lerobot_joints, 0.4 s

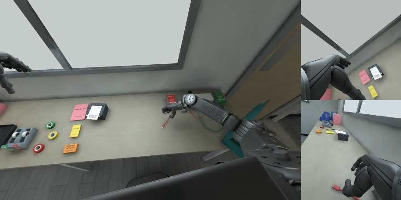R joints 27 45 -48 77 96 -50 -34, 473 -203 113, -28 32 -90, 75 67 0, 16, tips 15 20 90, 14 59 91, 5 37 63, -8 34 56, -18 33 50. L joints 153 75 -132 119 88 -73 42, 467 326 540, 0 0 -100, -100 0 0, 81, tips 13 10 103, 18 -89 104, 3 -90 105, -11 -90 102, -24 -88 86. Torso joints 859. Base. Head -12 52. Camera 126 -15 772, 60 -13 -79, -21 -98 0
{"right_j1.pos": 27.4, "right_j2.pos": 45.0, "right_j3.pos": -48.2, "right_j4.pos": 77.0, "right_j5.pos": 96.5, "right_j6.pos": -49.6, "right_j7.pos": -33.7, "right_grip.pos": 19, "right_thumb_x.pos": 14.5, "right_thumb_y.pos": 19.6, "right_thumb_z.pos": 90.3, "right_index_x.pos": 14.1, "right_index_y.pos": 59.3, "right_index_z.pos": 91.5, "right_middle_x.pos": 4.7, "right_middle_y.pos": 36.6, "right_middle_z.pos": 62.8, "right_ring_x.pos": -7.9, "right_ring_y.pos": 33.8, "right_ring_z.pos": 56.0, "right_little_x.pos": -17.7, "right_little_y.pos": 33.0, "right_little_z.pos": 50.1, "left_j1.pos": 153.1, "left_j2.pos": 74.7, "left_j3.pos": -131.6, "left_j4.pos": 118.5, "left_j5.pos": 88.2, "left_j6.pos": -72.5, "left_j7.pos": 41.6, "left_grip.pos": 100, "left_thumb_x.pos": 12.7, "left_thumb_y.pos": 10.4, "left_thumb_z.pos": 103.3, "left_index_x.pos": 17.7, "left_index_y.pos": -89.1, "left_index_z.pos": 104.2, "left_middle_x.pos": 3.4, "left_middle_y.pos": -89.5, "left_middle_z.pos": 105.2, "left_ring_x.pos": -10.5, "left_ring_y.pos": -90.1, "left_ring_z.pos": 102.1, "left_little_x.pos": -23.7, "left_little_y.pos": -87.9, "left_little_z.pos": 85.7, "t1.pos": 859.1, "forward.pos": 0.0, "left.pos": 0.0, "turn_left.pos": 0.0, "pan.pos": -11.9, "tilt.pos": 52.0}

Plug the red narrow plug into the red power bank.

{"right_j1.pos": 25.4, "right_j2.pos": 33.2, "right_j3.pos": -46.6, "right_j4.pos": 56.6, "right_j5.pos": 99.4, "right_j6.pos": -48.5, "right_j7.pos": -51.4, "right_grip.pos": 19, "right_thumb_x.pos": 14.5, "right_thumb_y.pos": 19.5, "right_thumb_z.pos": 90.3, "right_index_x.pos": 14.1, "right_index_y.pos": 59.1, "right_index_z.pos": 91.4, "right_middle_x.pos": 4.7, "right_middle_y.pos": 36.6, "right_middle_z.pos": 62.9, "right_ring_x.pos": -7.9, "right_ring_y.pos": 33.8, "right_ring_z.pos": 56.0, "right_little_x.pos": -17.5, "right_little_y.pos": 32.9, "right_little_z.pos": 50.1, "left_j1.pos": 153.1, "left_j2.pos": 74.8, "left_j3.pos": -131.6, "left_j4.pos": 118.6, "left_j5.pos": 88.1, "left_j6.pos": -72.5, "left_j7.pos": 41.6, "left_grip.pos": 100, "left_thumb_x.pos": 12.7, "left_thumb_y.pos": 10.4, "left_thumb_z.pos": 103.3, "left_index_x.pos": 17.7, "left_index_y.pos": -89.1, "left_index_z.pos": 104.2, "left_middle_x.pos": 3.4, "left_middle_y.pos": -89.5, "left_middle_z.pos": 105.2, "left_ring_x.pos": -10.5, "left_ring_y.pos": -90.1, "left_ring_z.pos": 102.1, "left_little_x.pos": -23.7, "left_little_y.pos": -87.9, "left_little_z.pos": 85.7, "t1.pos": 859.1, "forward.pos": -0.1, "left.pos": -0.1, "turn_left.pos": 0.0, "pan.pos": -12.0, "tilt.pos": 52.1}
